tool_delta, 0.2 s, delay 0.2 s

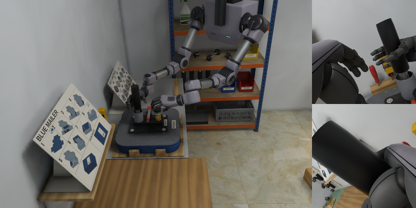R -178 865 1426, 21 1 -98, -98 0 -21, 85, tips 15 -5 124, 25 96 125, 5 95 125, -15 95 122, -40 102 103. L -46 868 1367, -56 78 27, 82 57 4, 60, tips 15 -9 125, 24 -85 126, 5 -85 125, -14 -85 122, -36 -85 110. Base. Camera 1143, -4 52 85, 100 7 0

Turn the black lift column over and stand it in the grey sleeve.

R501500490500500500498t500502500i500500500m500501500r500501500l500497501 L500500500500500500499t500500500i500500500m500500500r500500500l500500500
